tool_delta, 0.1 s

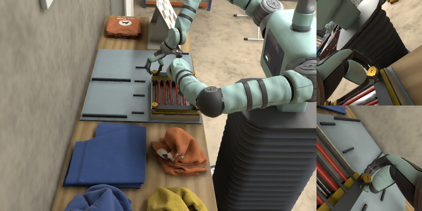R 21 846 1220, 0 100 1, -99 0 -16, 25, tips 11 20 104, 19 57 105, 5 57 105. L 206 845 983, 0 100 0, -99 0 -17, 24, tips 12 -21 105, 20 -58 105, 5 -58 105. Base. Camera 927, 3 66 75, 100 -5 0

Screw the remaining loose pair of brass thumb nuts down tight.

R501498500499500445501t500500500i500501500m500501500 L501500500500500445500t500499500i500500500m500501500 B500500500
